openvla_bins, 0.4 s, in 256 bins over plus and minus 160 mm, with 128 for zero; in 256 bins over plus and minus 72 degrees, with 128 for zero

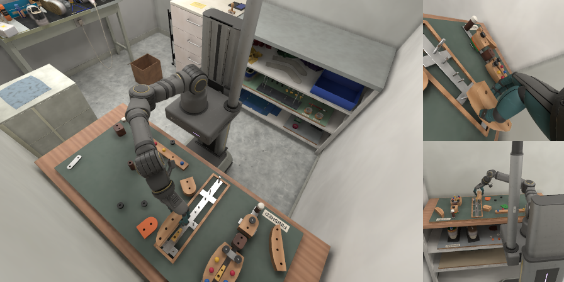R -108 240 641, -17 69 70, 79 53 -32, 34, tips 13 13 104, 17 60 105, 4 60 106. Base. Camera 773, 7 -57 -82

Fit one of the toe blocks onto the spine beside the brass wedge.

127 131 133 125 127 128 60 128 128 128 128 128 128 128 128 128 128 128 128
